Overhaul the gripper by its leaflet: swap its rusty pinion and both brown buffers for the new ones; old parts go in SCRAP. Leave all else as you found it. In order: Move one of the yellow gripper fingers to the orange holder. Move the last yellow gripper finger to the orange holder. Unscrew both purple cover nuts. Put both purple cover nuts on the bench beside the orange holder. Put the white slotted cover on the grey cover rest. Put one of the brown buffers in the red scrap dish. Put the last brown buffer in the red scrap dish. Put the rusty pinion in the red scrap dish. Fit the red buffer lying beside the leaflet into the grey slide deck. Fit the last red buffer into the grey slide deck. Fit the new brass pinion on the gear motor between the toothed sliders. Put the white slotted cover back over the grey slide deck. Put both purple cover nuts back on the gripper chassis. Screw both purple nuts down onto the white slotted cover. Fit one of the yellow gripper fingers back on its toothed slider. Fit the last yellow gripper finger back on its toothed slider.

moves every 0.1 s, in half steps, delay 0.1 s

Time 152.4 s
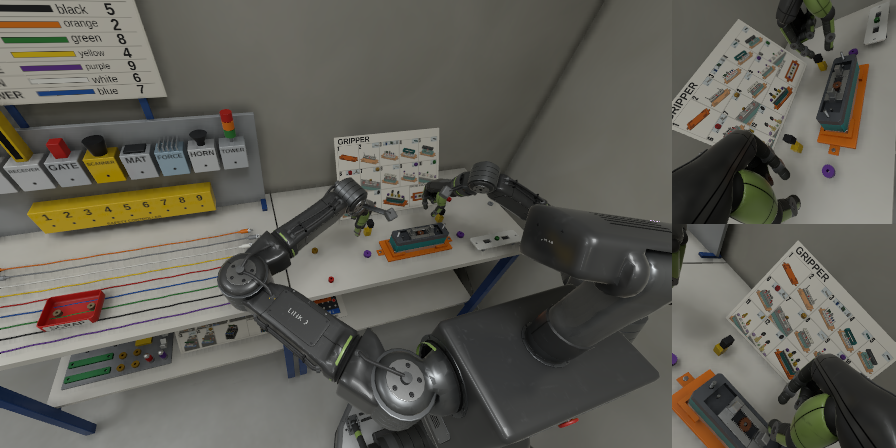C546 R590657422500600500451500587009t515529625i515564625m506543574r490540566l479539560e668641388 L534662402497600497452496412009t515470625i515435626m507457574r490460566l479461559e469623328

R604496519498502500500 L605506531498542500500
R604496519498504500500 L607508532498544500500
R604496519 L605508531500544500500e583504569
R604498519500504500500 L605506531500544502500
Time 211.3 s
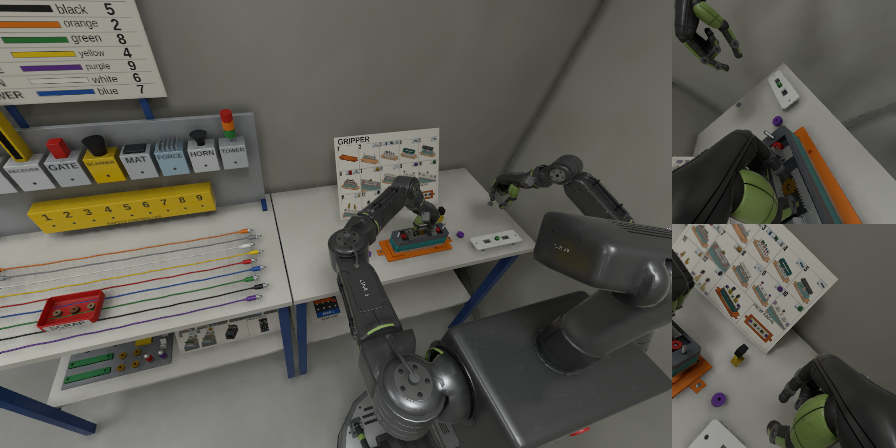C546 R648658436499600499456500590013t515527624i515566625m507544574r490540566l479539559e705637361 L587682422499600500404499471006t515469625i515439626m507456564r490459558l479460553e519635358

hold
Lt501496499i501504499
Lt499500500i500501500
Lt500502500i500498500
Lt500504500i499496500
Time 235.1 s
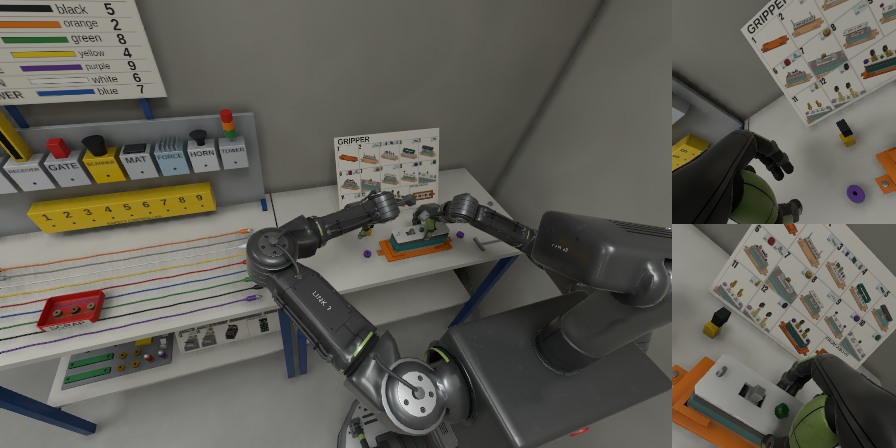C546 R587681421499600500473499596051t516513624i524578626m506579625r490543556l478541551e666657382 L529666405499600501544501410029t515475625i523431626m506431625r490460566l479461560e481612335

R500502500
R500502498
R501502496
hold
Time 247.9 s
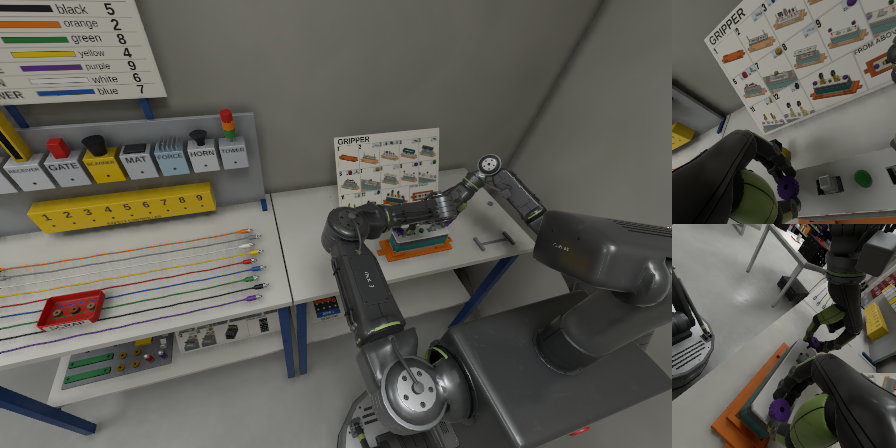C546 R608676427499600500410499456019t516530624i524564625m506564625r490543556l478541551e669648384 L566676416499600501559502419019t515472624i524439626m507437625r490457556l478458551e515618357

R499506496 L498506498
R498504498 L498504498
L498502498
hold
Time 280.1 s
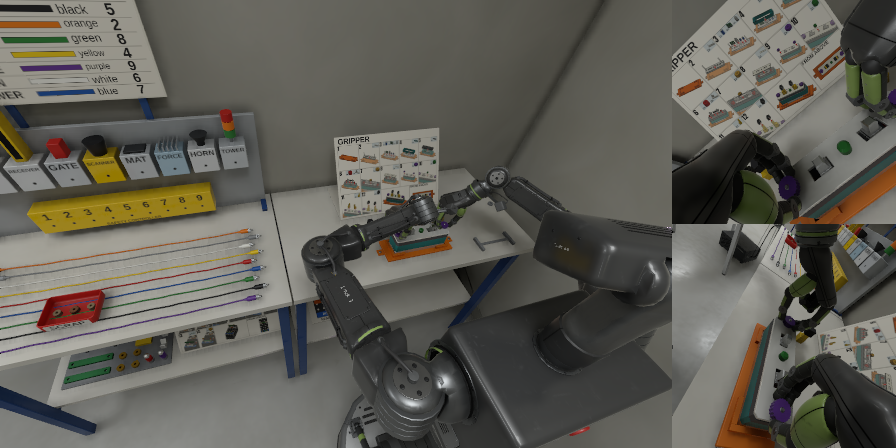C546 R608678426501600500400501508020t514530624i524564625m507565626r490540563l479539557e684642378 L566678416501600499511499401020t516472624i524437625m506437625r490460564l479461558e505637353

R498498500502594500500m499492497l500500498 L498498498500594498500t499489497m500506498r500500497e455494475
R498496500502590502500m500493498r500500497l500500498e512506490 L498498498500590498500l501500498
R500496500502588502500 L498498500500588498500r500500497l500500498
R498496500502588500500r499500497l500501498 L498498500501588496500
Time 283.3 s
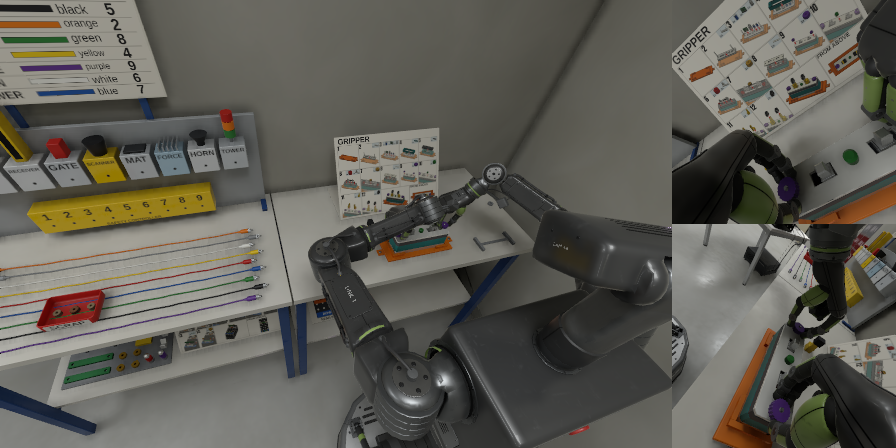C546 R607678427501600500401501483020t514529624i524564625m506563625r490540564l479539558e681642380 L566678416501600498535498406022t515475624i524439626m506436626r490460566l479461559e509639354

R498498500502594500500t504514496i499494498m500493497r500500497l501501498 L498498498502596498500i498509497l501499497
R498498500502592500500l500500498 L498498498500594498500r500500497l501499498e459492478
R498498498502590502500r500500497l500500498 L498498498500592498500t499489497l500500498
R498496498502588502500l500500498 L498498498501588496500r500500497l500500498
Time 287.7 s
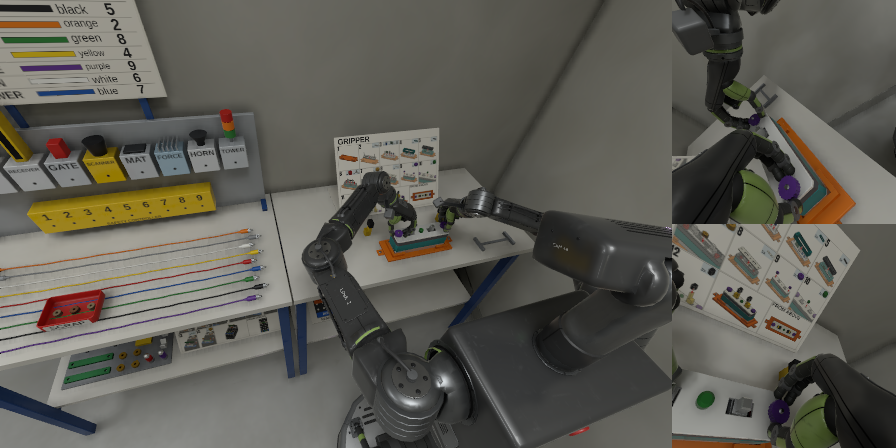C546 R607678427500600501506499600026t513526624i524567625m506567625r490541557l478541552e679642381 L566678416501600498401501489026t516475625i525435625m507433625r490460558l479461552e506639353

R500500498498430500500t501500500r500501504 L496498497502430502500e445490474
R500498498500416500500r500500503l500500503 L497498495502416502500t500499500i500499500m500499500r500500501l501500501
R500498498500416500500r500500502 L499496496500416500500r500500503l501501502
R498498498498416500500r500500502e531482482 L500496498500416498500i499499500r500500504l500499504e485494492
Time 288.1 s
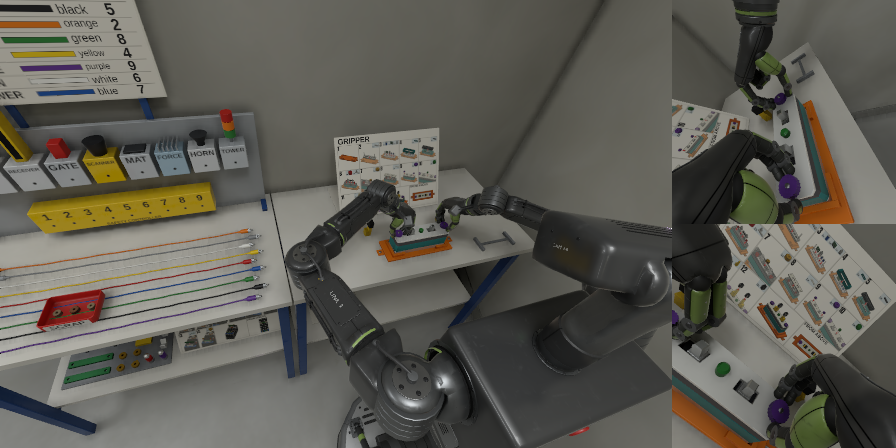C546 R607678426501600500458500591027t514525624i524567625m506567625r490541562l478540556e687641376 L566678416500600499419500442026t516475625i525434625m507433625r491460559l479461553e497636348

R498498498498416502500r500500502l500500501 L500498500500416500500i499499500m499500500r500501503l500500504
R500498500500414502500r500499503l500500501 L498498498498414500500t499500500r500500502
R500498498500412502500r500500502l500500501 L500496498500414500500r500500502l500500502
R498496498498410500500r500500502 L500496498500410500500l500500502
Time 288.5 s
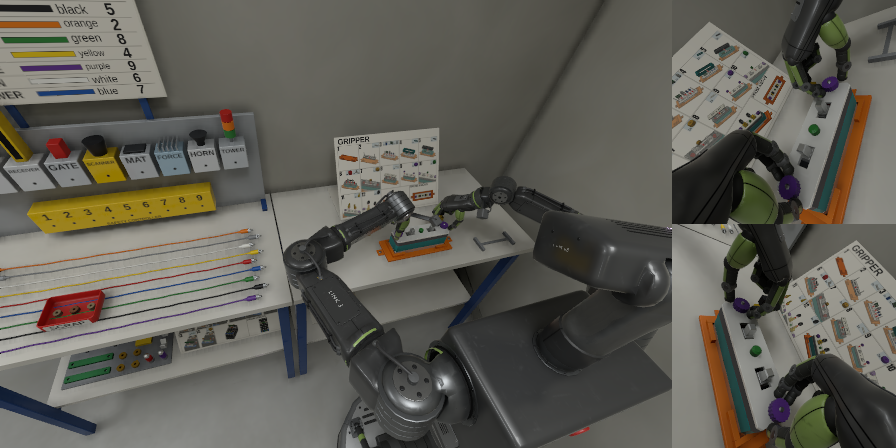C546 R607679426501600500416501555027t514526624i524567625m506567625r490541564l478540557e691638374 L566678416501600499461499408027t516475625i524433625m506432625r491461562l479461557e495635348

R496496497498408500500r500500501 L498498498500408500500r500500502
R496498497500400500500l501499501 L498498498498400502500l500500502e572494535
R499498496500396500500 L498498498498396502500r500499501
R499496496500426502500 L499496496500426502500r499499501
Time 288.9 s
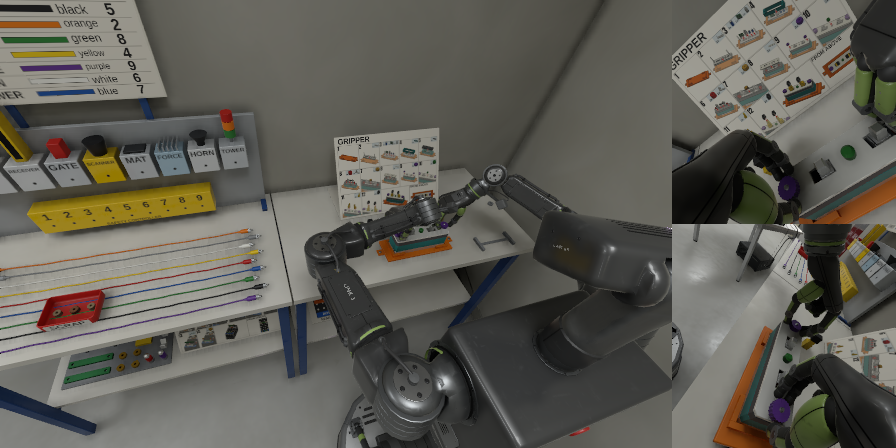C546 R607679427501600501402501478027t514526624i524567625m506567625r490540566l478540558e682640380 L566678416502600500539499408027t515475625i524433625m506432625r491461565l479461559e506634354

R499496496500470500500l500499501 L499500496498468502500
Lt500499500
hold
R498498498
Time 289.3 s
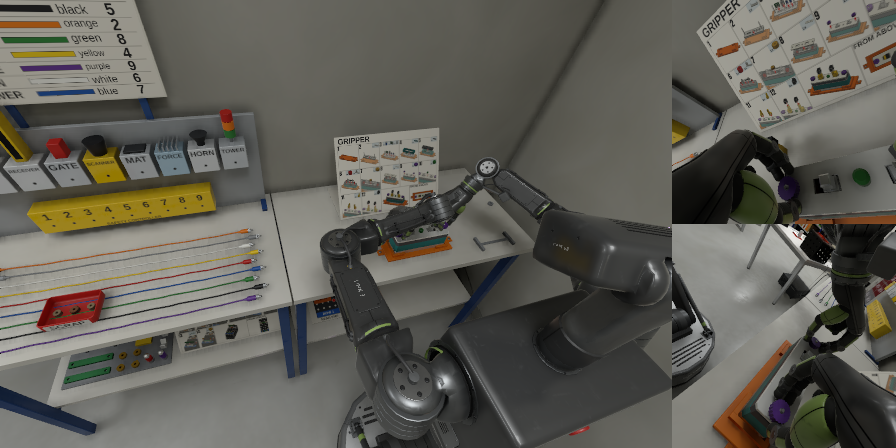C546 R607678426500600501410500456027t514526624i524567625m506567625r490540566l479539559e675640384 L566678416501600499559499420027t515474625i524433625m506432625r490460566l478461560e515635357

hold
hold
R498498500 L496498497
L496498497
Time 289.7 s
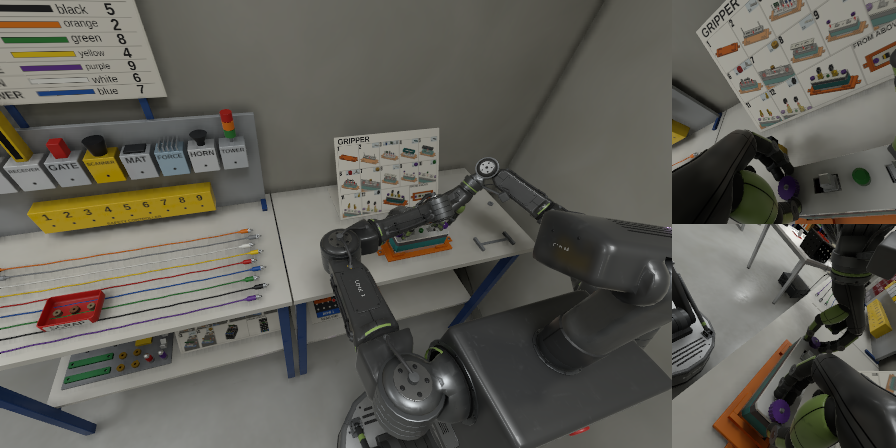C546 R607679427500600501410500457027t514526624i524567625m506567625r490540566l478539560e674640384 L566678416501600499559499420026t515474625i524433625m506432625r490460566l478461560e515635357

R498498498
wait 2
R501496496t501506500i500496500m500496500 Lt500499499i500504500m500505500
R499494496 L498498498502502500500
R499494496500502500500i500496500m500496500 Lt500499500i500504500m500505500
R499494496500506500500t500502499i500501500m501500500 L498496498500506500500t500500501i500504500m500505500
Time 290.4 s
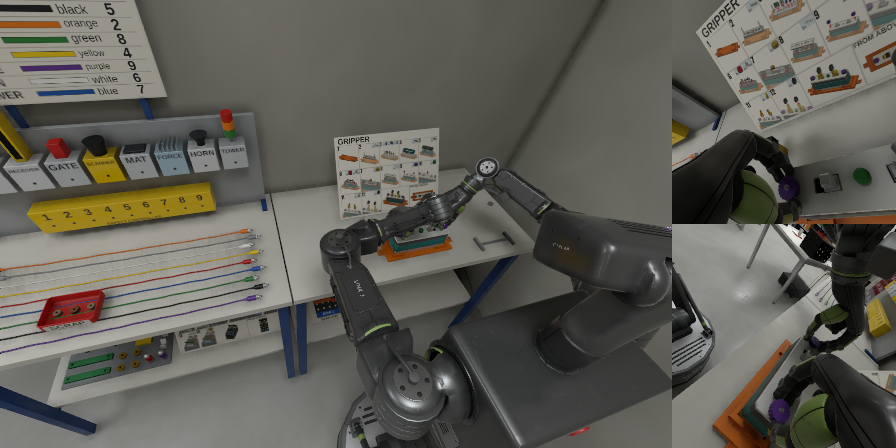C546 R607678427500600501410501457022t515528625i524565625m506565625r490540566l478539560e674640384 L566678416501600499559499419023t515474624i524436625m506436625r490460566l478461560e514635357

R499496496500528500500t501511497i499497499m500496498r500500499l500501499 L498496498500530500500i500504500m501500500
R498498498500554500500t502521493i498492497m500492496r500500497l501500497e544498478 L500498498500554500500i500505500e456492485
R498498498502566500500t504527490i498488496m499488495l501501497 L501498496500566498500t501488497i499503499m500504498l501500499
R498496498502564502500r500500497 L499496496502564498500t501479494i499506498m499509497r500500497l501500497
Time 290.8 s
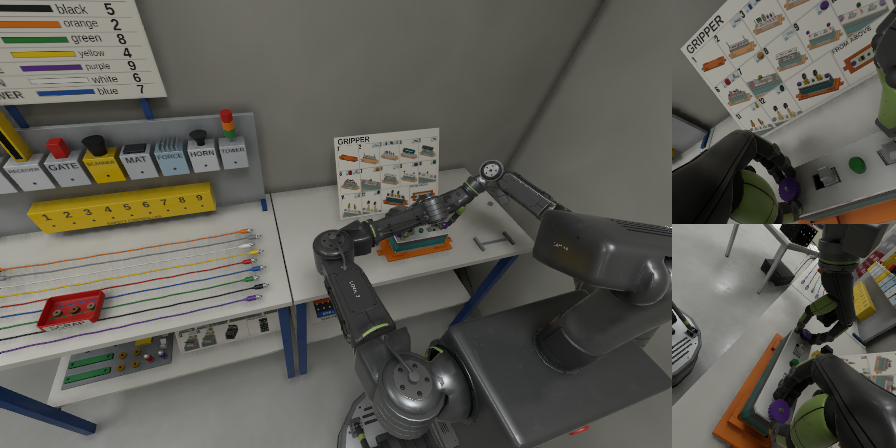C546 R607678427501600500403501477020t514529624i524564625m506564625r490540565l479539558e680640381 L566678416500600499540499409023t515476625i524438626m507437626r490460566l478461560e509634355

R498496498502540502500t504525491r500500497l501501498 L498498498502540498500t502472490i498511495m499513494
Rl500500498 Li498512495r500500497
R496496497500502500500r500500497l500500498 Lt500477492i498512496m500512495r500500497l501500497
L498496498500500500500t500481494i498509497m500509497
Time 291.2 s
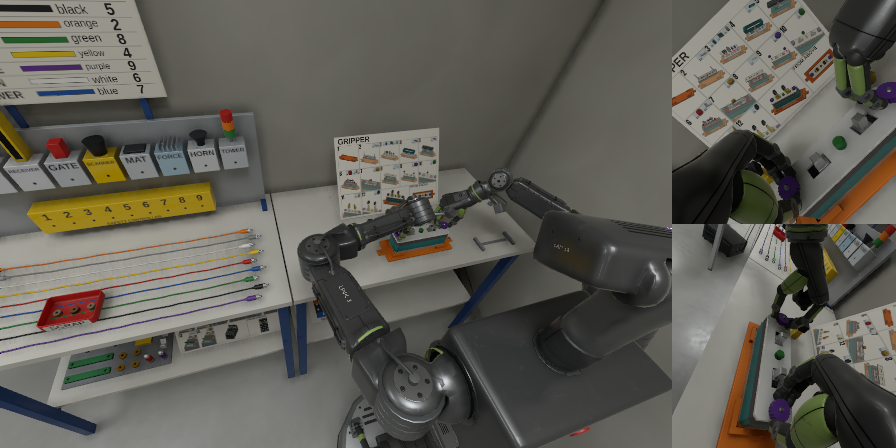C546 R608678426500600501400500507019t514530624i524564625m506563625r490540561l479540555e686640377 L566678416500600500511500401018t516472624i524439625m506439625r490460563l479461557e502634352

Rr500500497l500501498 L498496498t500478493i498510497m499510496r500500497
R498496498500504500500 L498496498500506500500t500481494i498509497m499509496r500499497l500500498
R498496498500528500500 L498498498500530498500l500500498
R498498498502556498500r499501498l500501498 L498498498500554498500t499481494m500509497r500499498l500499498
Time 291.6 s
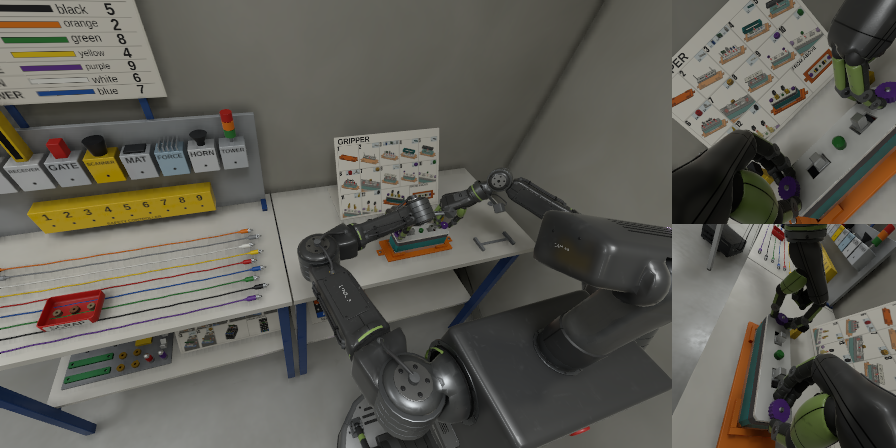C546 R608678426500600500400500509018t514530624i524563625m506563625r491540559l479541553e686640377 L566678416500600499509499400018t516472624i523439625m506439625r490460559l479461554e502634352

R498498498502568498500 L498496498500566500500t499479494r500499498
R498496498502564500500 L498498498502564500500t500477493i499511496m500511496l500499499e476496486
R498496500502542502500t503525491r500502499 L498498500502542498500t500475492i498513496m500512495r500499499l500499499
Lt500474490m500513494r500499499
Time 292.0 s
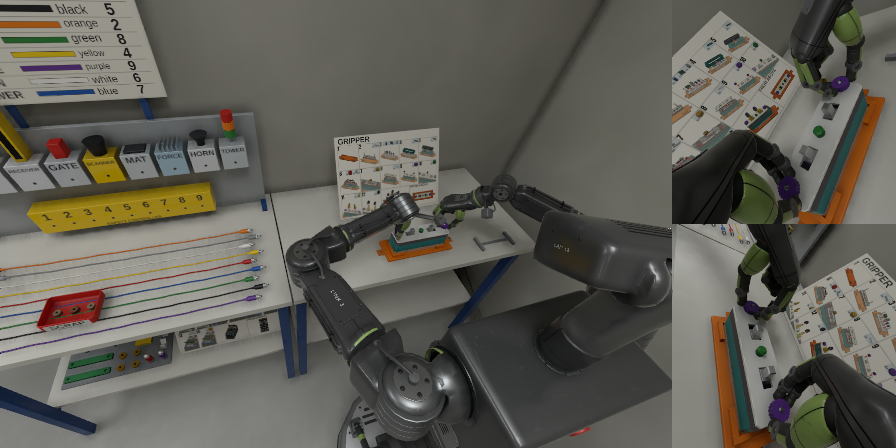C546 R607678426501600501414500550018t515530624i524563625m506563625r490541557l478542551e691638374 L566678416500600499466500406018t516472624i524439625m506439625r490459557l479460552e496634348

Ll500499499
Lt499481494i498509497m499509496r499499499l500499499
R498496498498504500500 L498498498500504500500
R498498498500528500500 L498498498500530500500
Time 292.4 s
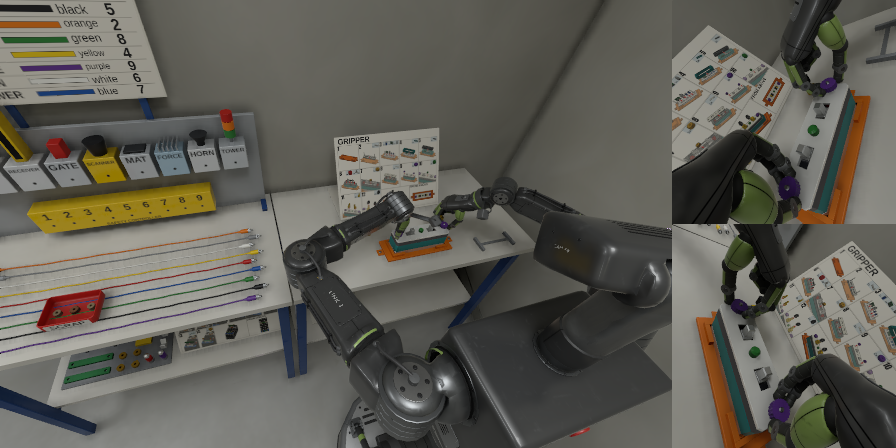C546 R607678426500600501417499556018t515530624i524563625m506563625r490543556l478542551e692638374 L566678416501600500460500409018t516472624i524439625m507439625r490458556l478459551e495634348

R498498500500550500500e500492502 L498498498500550500500t499479494r500499500
R498496500500538500500 L498498498500538498500t500477493i499511496m500511496
L496498499t500475491i498512495m500512495
Lt500473490
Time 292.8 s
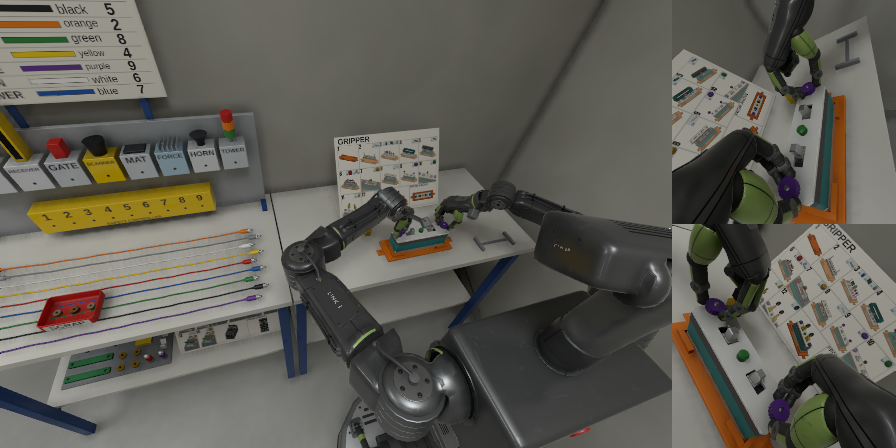C546 R607678426500600500434500575018t515530624i524563625m506563625r490543556l478542551e692637374 L566678416501600499438500421018t515472625i524439625m506439625r490457556l478458551e494635347

Lt499481494i498509497m499509496
R500496500502506500500 L498498498502504500500t500477492i498511496m499511495
R500498498500530498500 L498498498500530500500t500475492i498512496m499512495
R498498498500550498500 L498498498500550500500t500474491i498513495m499513494
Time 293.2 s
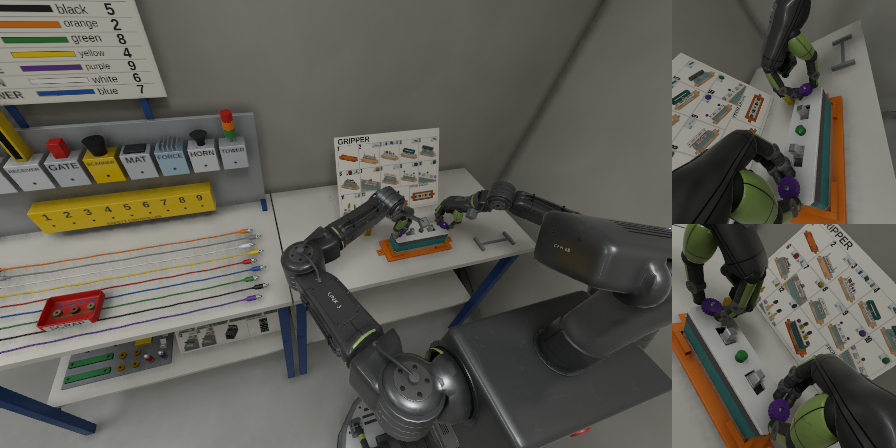C546 R607678426499600501436499577018t515530624i524563625m506563625r490543556l478542551e691637374 L566678416501600500436501423018t515472624i524439625m506439625r490457556l478458551e494635347

R498496500502540500500 L498498500500538500500t500477492i498512496m499512495
L498498500500516500500t500474491i498513495m500513494
hold
hold
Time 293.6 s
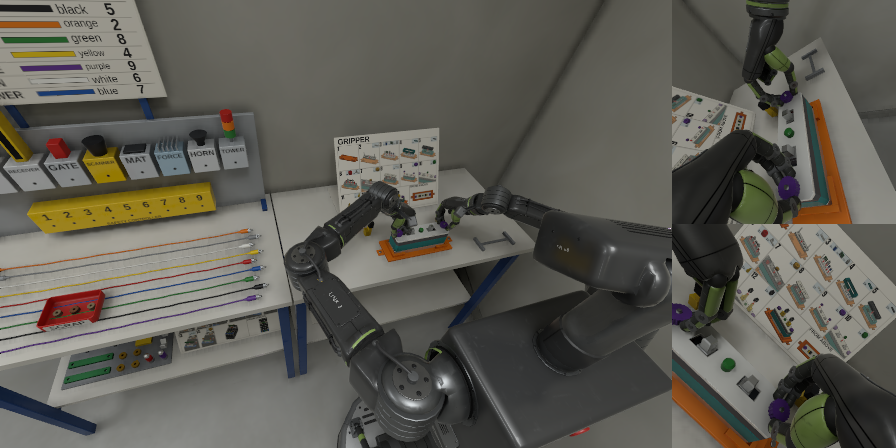C546 R607678426500600501457499590018t515530624i524563625m506563625r490543556l478542551e689638376 L566678416501600499419500441018t515472624i524439625m506439625r490457556l478458551e496637348

R500498498500528500500 L498498498500528500500t499477492i498511496m499511495
R500498498500554500500 L498498498500554500500t499480494i498509497m499510496
R498496500500540500500 L498498498502540498500t499478492i498511496m499511495
Lt500475492i498512496m499512495
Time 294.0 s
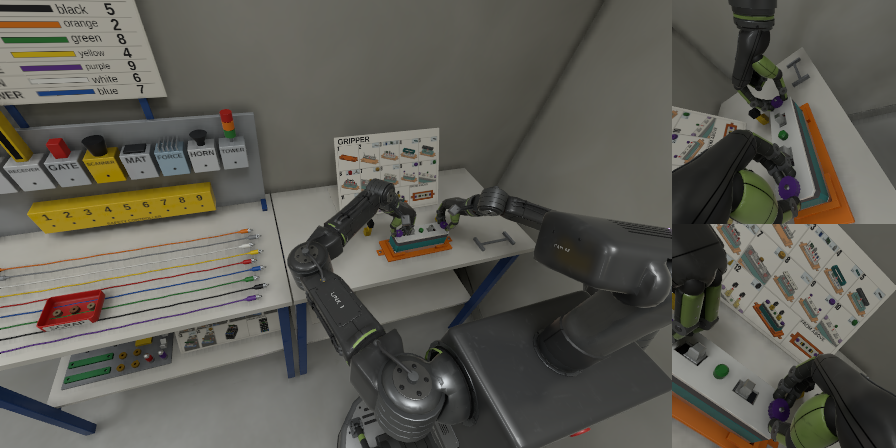C546 R607678426500600501470499595018t515530624i524564625m506563625r490543556l478542551e686639378 L566678416501600499412500453018t515472624i524439625m507439625r490457556l478458551e499638349

L498498498500504500500t500474491m499513494
hold
L500498498500500500500i497513495
hold
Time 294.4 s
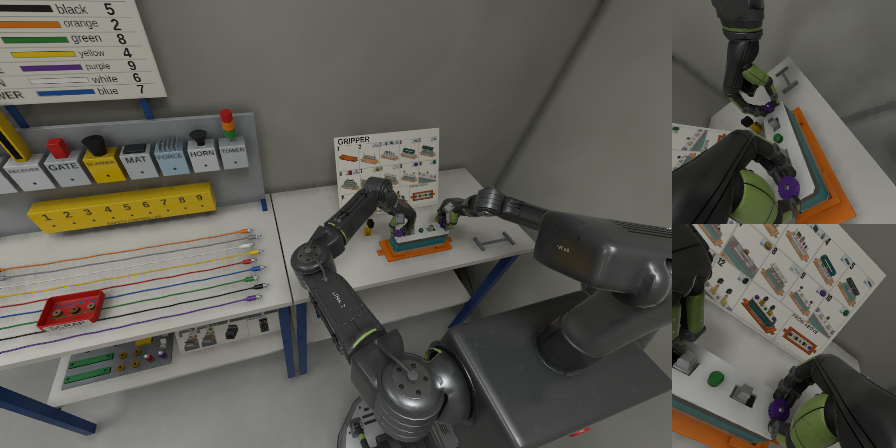C546 R607678426500600500481500598018t515530624i524564625m506563625r490543556l478542551e685639378 L566678416501600499407501464018t515472624i524439625m506439625r490457556l478458551e500638350

hold
R500498498502516498500 L498498500500514500500
R500498498502530498500 L498498500500530500500
R498498498500534500500 L498498500500534500500
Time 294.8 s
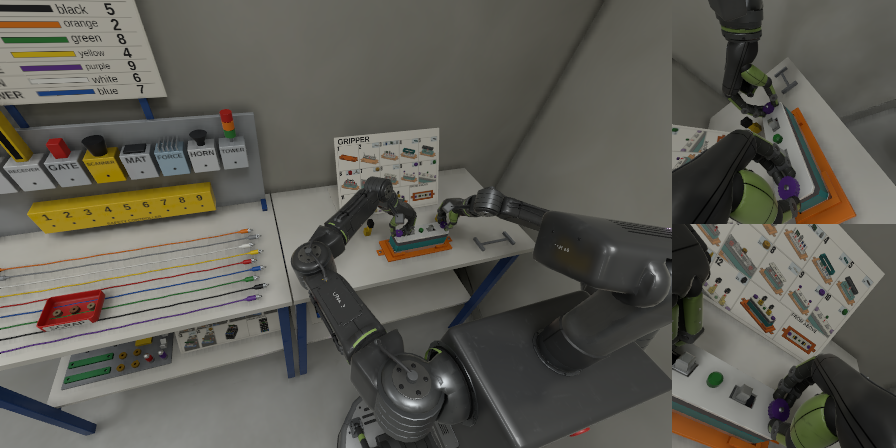C546 R607678426500600501485499599018t515530624i524564625m506563625r490543556l478542551e684640379 L566678416501600499405501468018t515472624i524439625m506439625r490457556l478458551e501638350

R498496498500532500500 L498498498500532500500
R500496498500520500500 L498498498500522500500
hold
hold
